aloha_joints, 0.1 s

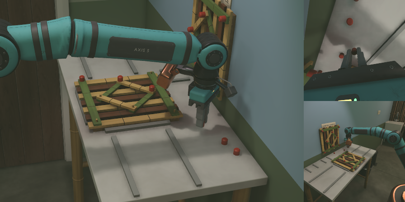R joints 23 35 65 0 80 -138, 917 -357 48, 0 0 -100, -91 -42 0, 17. Camera 56 -1249 853, 52 68 -52, 81 -58 4
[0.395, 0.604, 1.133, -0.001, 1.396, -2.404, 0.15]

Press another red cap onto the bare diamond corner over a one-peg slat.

[0.374, 0.545, 1.161, -0.002, 1.426, -2.383, 0.00]
